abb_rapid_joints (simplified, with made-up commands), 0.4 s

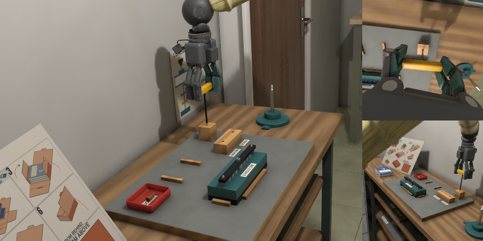R joints 141 32 36 95 -48 -70 46, 771 -235 171, 0 1 -100, -20 -98 -1, 78. Torso joints 519. Base. Camera 191 883 568, 48 -80 -36, -87 -48 -10
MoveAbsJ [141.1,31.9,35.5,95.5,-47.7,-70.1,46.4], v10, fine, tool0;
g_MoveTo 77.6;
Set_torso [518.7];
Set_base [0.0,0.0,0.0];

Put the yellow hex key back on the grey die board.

MoveAbsJ [140.7,31.9,35.2,95.8,-47.9,-69.4,46.4], v20, fine, tool0;
g_MoveTo 69.2;
